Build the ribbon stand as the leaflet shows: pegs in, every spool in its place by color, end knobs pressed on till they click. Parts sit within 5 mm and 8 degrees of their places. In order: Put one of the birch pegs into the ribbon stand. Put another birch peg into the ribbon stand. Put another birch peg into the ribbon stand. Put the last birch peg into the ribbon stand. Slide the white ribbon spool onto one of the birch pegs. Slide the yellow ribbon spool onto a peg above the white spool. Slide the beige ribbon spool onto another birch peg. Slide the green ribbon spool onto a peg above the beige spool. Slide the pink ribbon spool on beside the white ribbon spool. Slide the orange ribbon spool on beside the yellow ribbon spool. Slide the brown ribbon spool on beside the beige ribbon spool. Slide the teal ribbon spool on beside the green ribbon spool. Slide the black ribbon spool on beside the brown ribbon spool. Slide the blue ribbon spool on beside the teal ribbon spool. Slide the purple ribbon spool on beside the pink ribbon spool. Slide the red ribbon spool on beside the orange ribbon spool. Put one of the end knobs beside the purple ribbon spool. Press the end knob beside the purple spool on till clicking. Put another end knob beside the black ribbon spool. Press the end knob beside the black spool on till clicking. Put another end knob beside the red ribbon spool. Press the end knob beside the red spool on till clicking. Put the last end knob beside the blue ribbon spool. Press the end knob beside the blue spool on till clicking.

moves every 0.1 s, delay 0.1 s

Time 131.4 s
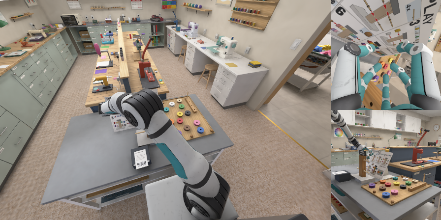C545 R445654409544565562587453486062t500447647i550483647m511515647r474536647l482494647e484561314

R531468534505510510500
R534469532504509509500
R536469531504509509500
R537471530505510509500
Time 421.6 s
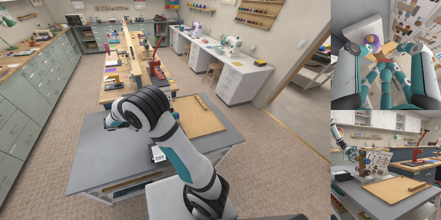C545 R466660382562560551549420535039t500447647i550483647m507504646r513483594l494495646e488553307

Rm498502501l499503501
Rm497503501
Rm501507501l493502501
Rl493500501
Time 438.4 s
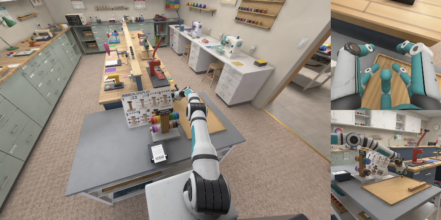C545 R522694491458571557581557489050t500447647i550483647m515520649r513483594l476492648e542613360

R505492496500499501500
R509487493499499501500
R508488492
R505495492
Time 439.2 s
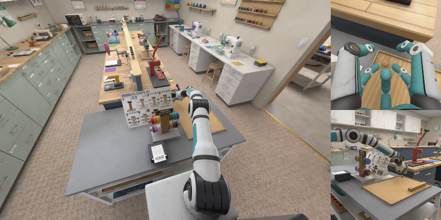C545 R525691488458571557581557489050t500447647i550483647m514519647r513483594l476492647e544606359

hold
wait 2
R496505504500498500500
R493511508500495500500
R494519506499495500500
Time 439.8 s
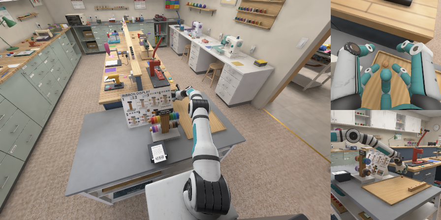C545 R524692489457571556582557490050t500447647i550483647m514519647r513483594l476492647e543608360

R497521503
R498518500
R499512498
R500506498
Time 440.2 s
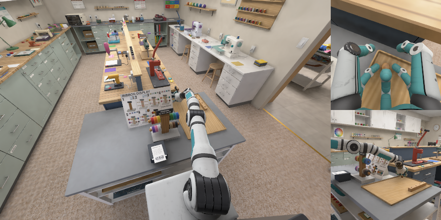C545 R522701491455571553582557493050t500447647i550483647m514519647r513483594l476492647e543627360

hold
hold
hold
R500499498m498498500l503501500
hold
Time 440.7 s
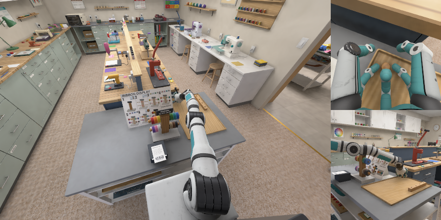C545 R522703491455571554582557493050t500447647i550483647m514519647r513483594l476492647e543630360

Rm498498500
Rm498498500l503501500
Rm498498500l503501500
Rm498497500
Rl503501500
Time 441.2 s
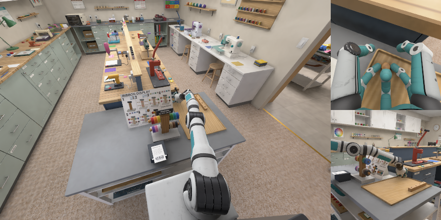C545 R522703491455571554582557493047t500447647i550483647m512517647r513483594l481493647e543630359

Rm499497500
Rl503502500
Rm498498500
Rl502503500
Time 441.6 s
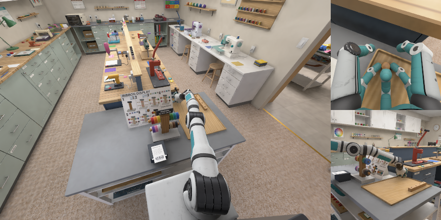C545 R522703491455571554582557493046t500447647i550483647m512515648r513483594l482493648e543630359

Rm497499500
R500498498m496499500l502503500
R500491498
R500483498
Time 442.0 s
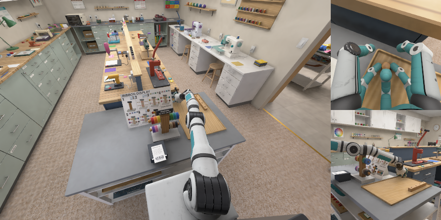C545 R522702491455571554582557493046t500447647i550483647m511516649r513483594l481495649e543630359

R500479498
R500482498
R500489498
R500496498
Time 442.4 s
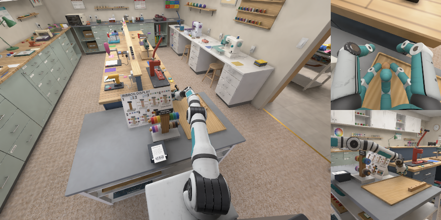C545 R522695491455571554582557493047t500447647i550483647m511517650r513483594l481495650e543620360

hold
hold
R502489495499500502500
R504481492497502503500
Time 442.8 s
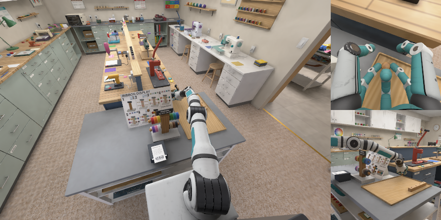C545 R522695491454571554582557493047t500447647i550483647m511517650r513483594l481495650e543619360

R507478485493504505500
R509482479489506508500
R511483475488507510500
R511485472487508511500
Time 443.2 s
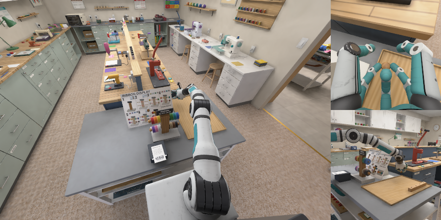C545 R526686484451572549575564480047t500447647i550483647m511517650r513483594l481495650e545606359

R511486471486508511500
R511487470486508510500
R510488469486508510500
R509487468487508510500
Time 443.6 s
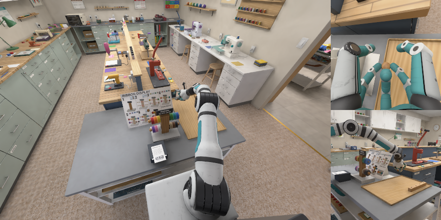C545 R530681472445573541560568458047t500447647i550483647m511517650r513483594l481495650e549592356

R509488467487508510500
R509488467487509511500
R507488467486509511500
R507488467486508510500
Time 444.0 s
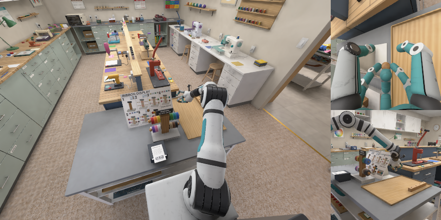C545 R534676457439571535542567438047t500447647i550483647m511517650r513483594l481495650e553581350

R506488466487508510500
R506488466487509510500
R506488466487509510500
R506488466487508510500
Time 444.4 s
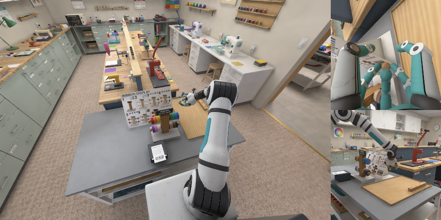C545 R536671445433568531525559423047t500447647i550483647m511517650r513483594l481495650e556571344

R505488465487508511500
R505488465487509511500
R505488465487509510500
R504488465487509510500
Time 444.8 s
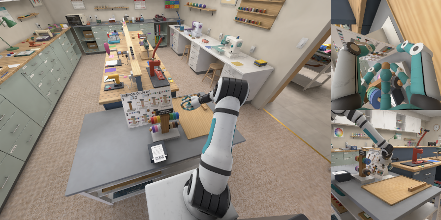C545 R539666428426561528502543410047t500447647i550483647m511517650r513483594l481495650e558563337

R504489465487509510500
R504489465487509510500
R503488465488508510500
R502488465488508510500
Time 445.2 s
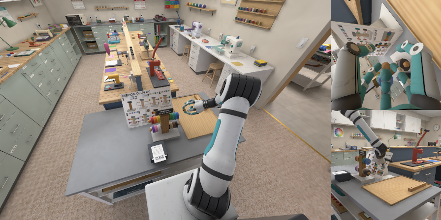C545 R540661413421555528483524404047t500447647i550483647m511517650r513483594l481495650e560556330

R500489466488508510500
R500491469489508509500
R499494476491506507500
R499496485494503505500
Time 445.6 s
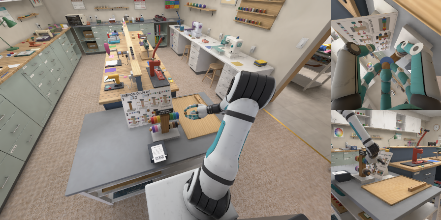C545 R540657399417548529469504405047t500447647i550483647m511517650r513483594l481495650e561550322

R499497492497501503500
R500498495
hold
R500499499500500500500
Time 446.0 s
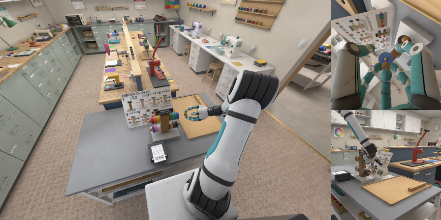C545 R540656396416546529467499406047t500447647i550483647m511517650r513483594l481495650e561549320

R500499499
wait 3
R495506505500501500500
R490513511
R487512510500501500500
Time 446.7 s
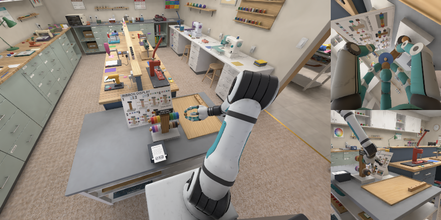C545 R540656396416546529466499406047t500447647i550483647m511517650r513483594l481495650e561549321

R486507505
R487502499500501499500
R487499496
R489498496
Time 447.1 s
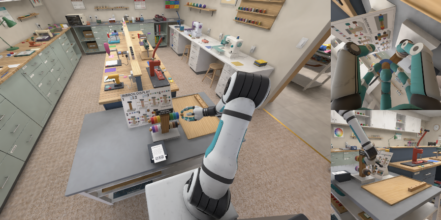C545 R533661400417547530465499406047t500447647i550483647m511517650r513483594l481495650e560551324

R491499497
R494499497
R497499498
hold
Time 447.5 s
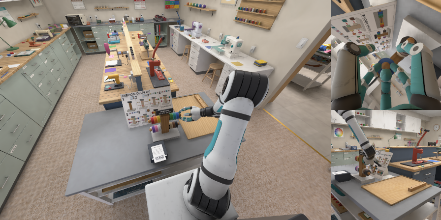C545 R530661399417547530465499406047t500447647i550483647m511517650r513483594l481495650e558550324

hold
Rm502502500l498498500
Rl498497500
Rm502502500l498496500
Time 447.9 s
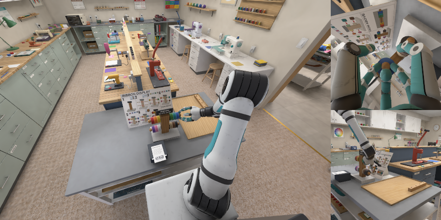C545 R529661399417547530465499406047t500447647i550483647m511517650r513483594l480494650e557549324

Rm501502500l498498500
Rm502502500l497500500
Rm502502500l497500500
Rm502502500l497500500
Rm502502500l497500500
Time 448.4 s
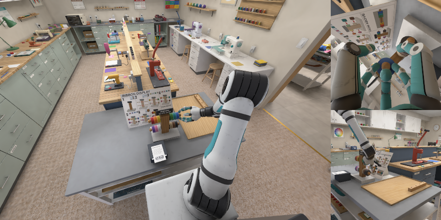C545 R529661399417547530465499406049t500447647i550483647m513519649r513483594l477492650e557549324

Rm502502500l497500500
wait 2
R503499499m499498498l502500498
R506499500
R508499500m499498498l502501498
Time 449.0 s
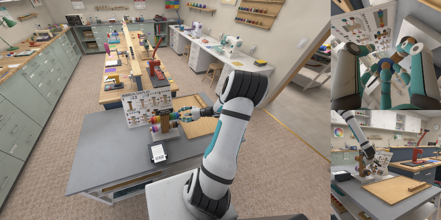C545 R530661399417547530465499406051t500447647i550483647m516522649r513483594l474492649e558550324

R507499500
R504499500m500500499l501500499
R502500499
hold
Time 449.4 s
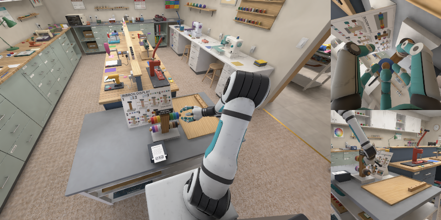C545 R532661399417547530465499406050t500447647i550483647m514520647r513483594l476493647e559550324

R500499499
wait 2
Rm496495500l506502500
hold
Rm496495500l506502500
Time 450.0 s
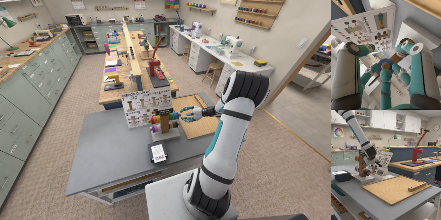C545 R533661399417547530465499406049t500447647i550483647m514519647r513483594l478492647e559550324

Rm496495500l506502500
Rm496495500l506502500
Rm496495500l506502500
Rm496495500l506502500
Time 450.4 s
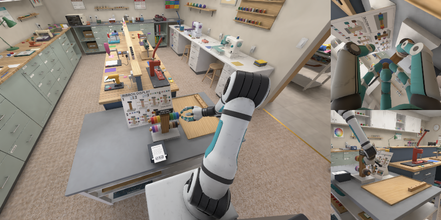C545 R533661399417547530465499406044t500447647i550483647m509513647r513483594l485495647e559550324

Rm497495499l505502499
hold
hold
R499498498m499499500
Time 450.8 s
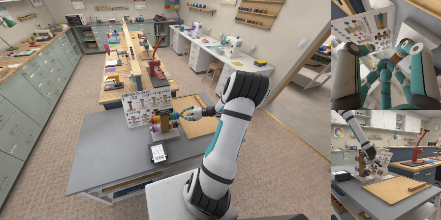C545 R533661399417547530465499406039t500447647i550483647m505507646r513483594l491497647e559550324

R498498498
R496498498
R495499498
R494499497l501501500
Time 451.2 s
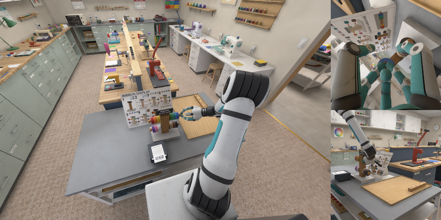C545 R532660399417547531465499406039t500447647i550483647m505506647r513483594l492497647e558550324

R494499497
R494499497m498504501l500504501
R494499497m496506501l499507501
R495499498m495507501l498508500
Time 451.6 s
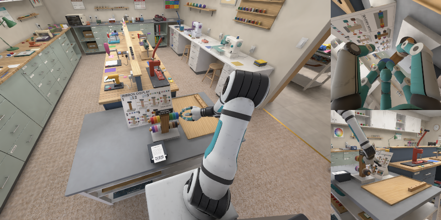C545 R530660399417547531464499407038t500447647i550483647m506504646r513483594l494495647e557549323

Rm494509501l496509500
Rl494509499
R495499497
hold
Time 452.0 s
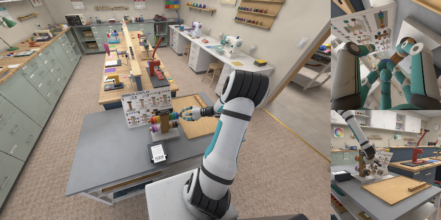C545 R530660399418547531464499407039t500447647i550483647m505506646r513483594l492497646e557549323

hold
hold
hold
R497499498
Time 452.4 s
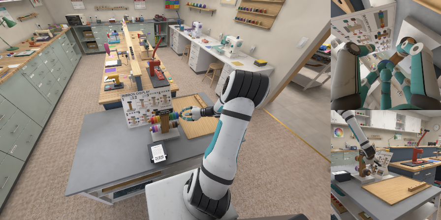C545 R530660399417547531464499407039t500447647i550483647m504507646r513483594l492498646e557549323

R499499498
R501499498
R502500499
R503500499m503497501l503497501
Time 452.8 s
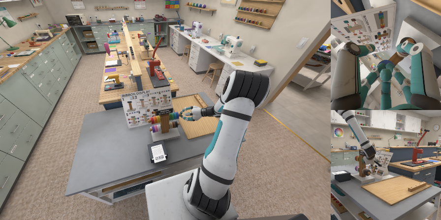C545 R531660399417547531465499407040t500447647i550483647m502509646r513483594l490500646e558549323

R503499499m506493500l508494499
Rm506491499l509492499
Rm501497499l503499499
Rm498501500l498502500
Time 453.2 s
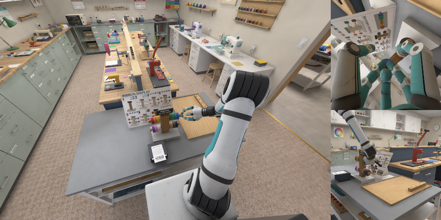C545 R532660399417547530465499406039t500447647i550483647m508503647r513483594l496494646e559550324

Rm497503500
Rm501507501l493501501
Rl493500501
Rm503506501l494499501
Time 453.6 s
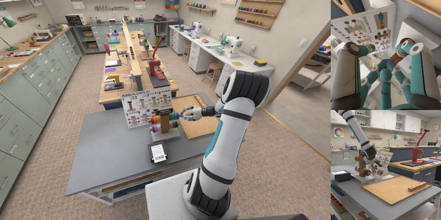C545 R532660399417547530465499406039t500447647i550483647m506507647r513483594l493496646e559550324

Rm503505501l494498501
Rm504505500l494498500
Rm504505500l494498500
Rm504505500l494498500
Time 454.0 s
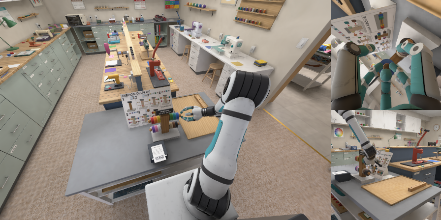C545 R532660399417547530465499406045t500447647i550483647m510514648r513483594l484495647e559550324

Rm504505500l494498500
Rm504505500l494498500
Rm503504499l495498500
hold
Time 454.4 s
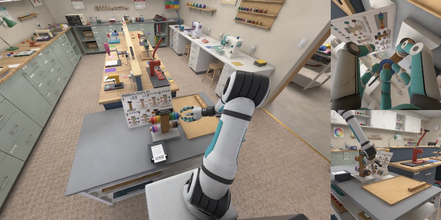C545 R532660399417547530465499406050t500447647i550483647m515520647r513483594l478493647e559550324

hold
hold
R498499498
R495499496
R494500496
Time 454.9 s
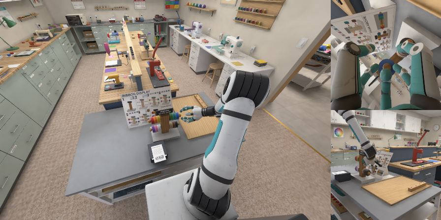C545 R532660399417547530465499406051t500447647i550483647m516521647r513483594l475492647e559550324

R493500496500500501500
R493499496
R494499496
hold
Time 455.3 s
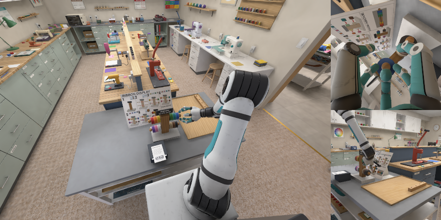C545 R529661398417546530465498406051t500447647i550483647m516521647r513483594l475492647e557549323

hold
hold
Rm496495501l506502501
hold
Rl507503500
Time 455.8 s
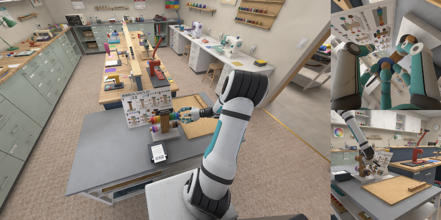C545 R528661398417546530465498406051t500447647i550483647m515521647r513483594l476492648e557549323

Rm496495499l506502499
Rm497496499
Rm497496499l505502498
Rm495494498l507503496
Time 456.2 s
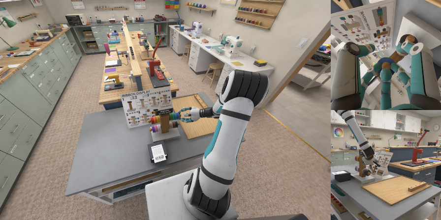C545 R528661398417546530465498406046t500447647i550483647m512516648r513483594l482494648e557549323

Rm494493497l509504495
Rm492492496l509505495
Rm491491494l510507494
Rm490492494l511508494
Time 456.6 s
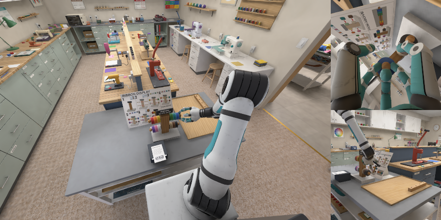C545 R528661398417546530465498406045t500447647i550483647m511514648r513483594l483493647e557549323

Rm490493494l511509493
hold
R501499500
R502499501
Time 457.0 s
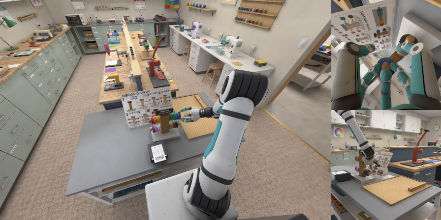C545 R528661398417546530465498406045t500447647i550483647m511514648r513483594l483495647e557549323

R502499502
R502499502
hold
hold
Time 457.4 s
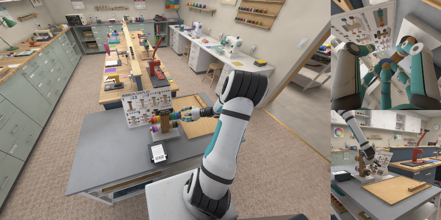C545 R529661399417546530465498406046t500447647i550483647m511515648r513483594l483496647e558550324

hold
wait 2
R499499499
R498499499
R497499498
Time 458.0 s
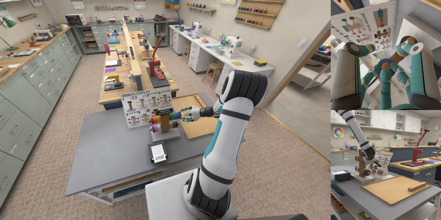C545 R529661399417546530465498406046t500447647i550483647m511515648r513483594l483496647e557550324

R497499498
hold
R499499499
hold
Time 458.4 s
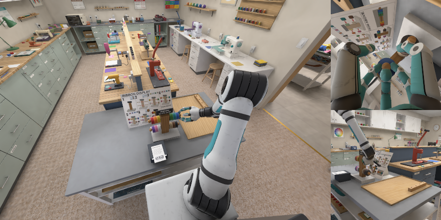C545 R528661399417546530465498406046t500447647i550483647m511515648r513483594l483496647e557550324

hold
Rm503504500l494498500
Rm504505500
Rm504505500l494498500
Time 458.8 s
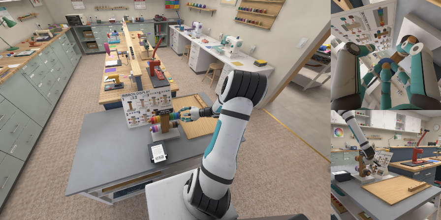C545 R528661399417546530465498406046t500447647i550483647m512515648r513483594l482496647e557549324

Rm503504500l494498500
Rm500501500l498498500
Rm499500499l500498500
hold
hold
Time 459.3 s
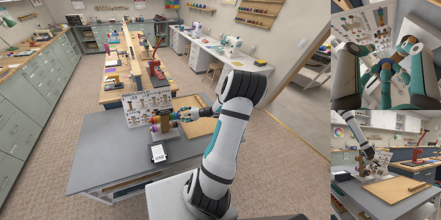C545 R528661399417546530465498406050t500447647i550483647m515520647r513483594l476493647e557549324

hold
R505499499
R510499500
R512499501
R510499501
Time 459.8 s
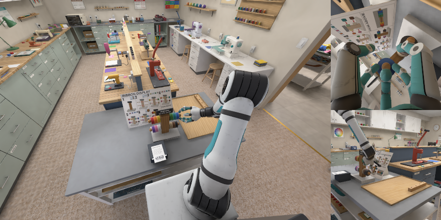C545 R530661399417546530465498406050t500447647i550483647m514519647r513483594l476492647e558550324

R506499500
hold
hold
hold
